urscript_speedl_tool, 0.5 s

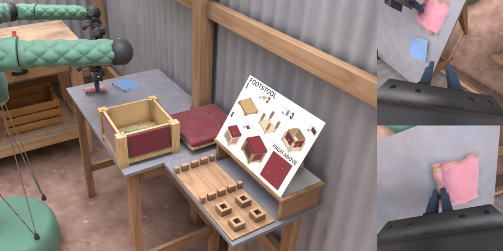R -499 1068 2086, -3 100 7, -42 -8 90, 8. L -504 934 2338, 21 90 -37, -58 42 69, 30. Base. Camera 1103, 0 53 85, 100 -1 0

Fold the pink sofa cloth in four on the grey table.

speedl(in_tool([-0.004, -0.020, -0.167, -0.01, 0.01, -0.01]), a=5) # right
rq_move(243) # right
speedl(in_tool([0.001, 0.000, -0.001, 0.00, 0.00, 0.00]), a=5) # left
rq_move(186) # left
set_base([0.000, 0.000, 0.000])
